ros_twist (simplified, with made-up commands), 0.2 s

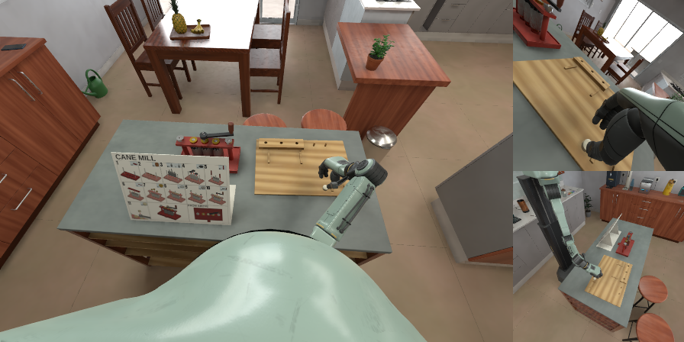R 622 -192 80, 0 1 -100, 91 41 0, 36, tips 20 29 149, 31 83 150, 8 84 150, -13 48 80. Base. Head 11 56. Camera 100 13 848, 55 11 -83, 19 -98 0

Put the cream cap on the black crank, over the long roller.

twist: {linear: {x: -0.014, y: -0.050, z: -0.064}, angular: {x: 0.00, y: 0.00, z: -0.05}}
gripper: {position: 0.035}
thumb: {thumb_x: 0.000, thumb_y: 0.000, thumb_z: 0.000}
index: {index_x: 0.000, index_y: 0.000, index_z: 0.000}
middle: {middle_x: 0.000, middle_y: 0.000, middle_z: 0.000}
ring: {ring_x: 0.000, ring_y: 0.000, ring_z: 0.000}
cmd_vel: {linear: {x: 0.000, y: 0.000}, angular: {z: 0.00}}
head: {pan: 0.00, tilt: 0.00}
